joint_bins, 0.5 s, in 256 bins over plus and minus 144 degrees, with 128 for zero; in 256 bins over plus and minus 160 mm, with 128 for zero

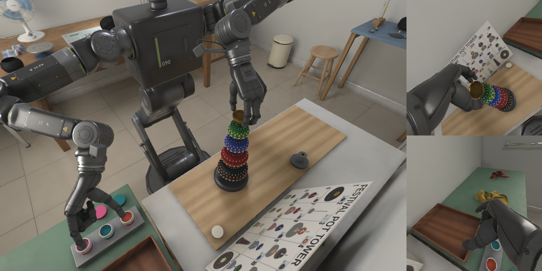R joints 38 84 -46 123 29 -79 142, 454 -463 998, 63 10 -77, 13 -99 -2, 58, tips 15 -3 124, 15 97 125, 6 44 74, -10 41 66, -21 39 59. L joints 122 18 -105 107 81 -69 81, 449 -22 1116, -1 0 -100, -98 20 1, 54, tips 15 -12 125, 24 -81 126, 6 -81 126, -10 -40 66, -21 -39 60. Torso joints 325. Base. Camera 749 -382 1515, -55 41 -73, 61 79 -1

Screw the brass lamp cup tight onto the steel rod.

128 128 128 128 128 128 128 156 128 128 128 128 128 128 128 128 128 128 128 128 128 128 128 128 112 125 110 142 104 166 143 128 128 128 128 128 128 128 128 128 128 128 128 128 128 128 128 128 128 128
